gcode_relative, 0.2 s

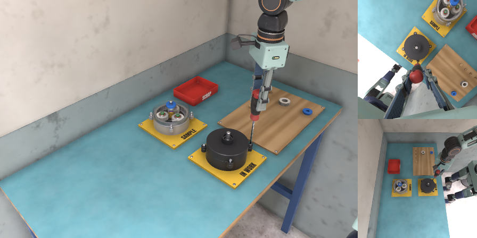R 440 37 1093, 1 0 -100, 82 -58 1, 32. Base. Camera 83 720 1583, 56 -57 -60, -72 -70 -1

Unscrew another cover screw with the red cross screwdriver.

G91 G1 X0.0 Y-1.3 Z0.0 A-0.2 B0.2 C24.4 S0.2
